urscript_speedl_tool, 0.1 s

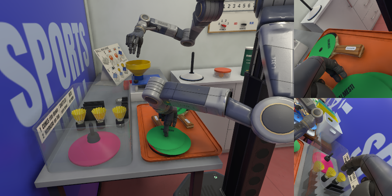R -68 151 935, -19 93 -33, -22 -36 -90, 85, tips 15 -4 124, 23 97 125, 7 96 125, -10 40 66, -22 39 60. L 77 397 588, -1 100 3, -42 2 -91, 58, tips 15 -10 124, 24 -83 125, 6 -83 125, -10 -40 66, -21 -39 60. Base. Camera 435, -1 40 91, 100 3 0

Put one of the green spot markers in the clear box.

speedl(in_tool([0.000, 0.000, 0.000, 0.00, 0.00, 0.00]), a=5) # right
rq_move(28) # right
set_thumb([0.000, 0.000, 0.000]) # right
set_index([0.000, 0.000, 0.000]) # right
set_middle([0.000, 0.000, 0.000]) # right
set_ring([0.000, 0.000, 0.000]) # right
set_little([0.000, 0.000, 0.000]) # right
speedl(in_tool([0.000, 0.000, 0.000, 0.00, 0.00, 0.00]), a=5) # left
rq_move(103) # left
set_thumb([-0.010, -0.007, 0.010]) # left
set_index([0.000, 0.021, 0.000]) # left
set_middle([0.010, 0.002, -0.001]) # left
set_ring([0.000, 0.000, 0.000]) # left
set_little([0.000, 0.000, 0.000]) # left
set_base([0.000, 0.000, 0.00])
